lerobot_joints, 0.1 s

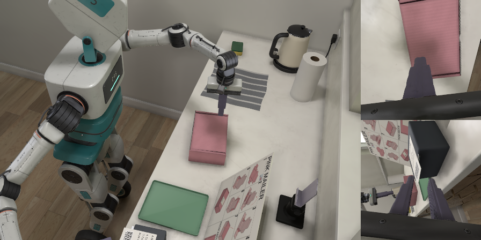R joints 135 135 -117 81 133 -88 16, 295 -546 84, 74 61 -27, -34 0 -94, 29. L joints 104 6 -90 52 98 -99 -39, 576 53 177, 4 1 -100, -100 -8 -4, 0. Torso joints 392. Base. Camera 586 -985 1179, -12 68 -72, 98 21 4
{"right_j1.pos": 135.3, "right_j2.pos": 134.9, "right_j3.pos": -116.7, "right_j4.pos": 81.4, "right_j5.pos": 132.9, "right_j6.pos": -87.6, "right_j7.pos": 16.4, "right_grip.pos": 23, "left_j1.pos": 104.4, "left_j2.pos": 6.0, "left_j3.pos": -89.5, "left_j4.pos": 51.9, "left_j5.pos": 98.4, "left_j6.pos": -99.1, "left_j7.pos": -38.7, "left_grip.pos": 0, "t1.pos": 392.0, "forward.pos": 0.0, "left.pos": 0.0, "turn_left.pos": 0.0}

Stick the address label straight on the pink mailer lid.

{"right_j1.pos": 135.5, "right_j2.pos": 134.9, "right_j3.pos": -117.1, "right_j4.pos": 81.8, "right_j5.pos": 132.7, "right_j6.pos": -87.0, "right_j7.pos": 16.6, "right_grip.pos": 23, "left_j1.pos": 104.4, "left_j2.pos": 5.9, "left_j3.pos": -89.5, "left_j4.pos": 51.8, "left_j5.pos": 98.4, "left_j6.pos": -99.1, "left_j7.pos": -38.8, "left_grip.pos": 0, "t1.pos": 392.0, "forward.pos": 0.0, "left.pos": 0.0, "turn_left.pos": 0.0}
